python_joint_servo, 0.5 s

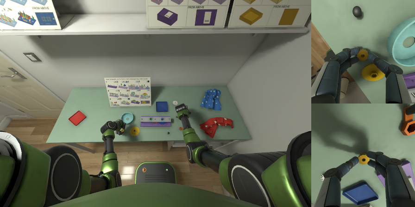R joints -4 13 62 -29 -42 -135, 584 -225 839, 0 0 -100, -90 44 -1, 18, tips 0 -18 145, 12 17 146, -12 17 147. L joints 20 -9 87 35 -54 119, 434 292 840, 0 -1 -100, 90 -44 0, 19, tips 0 19 145, 12 -17 146, -12 -16 146. Torso joints 804. Base. Head 0 57. Camera 103 0 1796, 54 0 -84, 0 -100 0
right.servo_j([-0.062, 0.218, 1.090, -0.499, -0.735, -2.349])
right.gripper.move(0.018)
right.move_thumb(0.000, -0.018, 0.145)
right.move_index(0.012, 0.017, 0.146)
right.move_middle(-0.012, 0.017, 0.147)
left.servo_j([0.343, -0.157, 1.525, 0.614, -0.938, 2.083])
left.gripper.move(0.019)
left.move_thumb(0.000, 0.019, 0.145)
left.move_index(0.012, -0.017, 0.146)
left.move_middle(-0.012, -0.016, 0.146)
torso.move(0.804)
base.move(0.000, 0.000, 0.000)
head.move(0.001, 1.000)

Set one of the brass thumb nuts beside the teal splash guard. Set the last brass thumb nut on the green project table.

right.servo_j([-0.064, 0.249, 0.984, -0.545, -0.671, -2.289])
right.gripper.move(0.003)
right.move_thumb(0.000, -0.006, 0.140)
right.move_index(0.012, 0.009, 0.143)
right.move_middle(-0.012, 0.007, 0.143)
left.servo_j([0.344, -0.140, 1.447, 0.642, -0.889, 2.036])
left.gripper.move(0.003)
left.move_thumb(0.000, 0.012, 0.143)
left.move_index(0.012, -0.011, 0.144)
left.move_middle(-0.012, -0.010, 0.143)
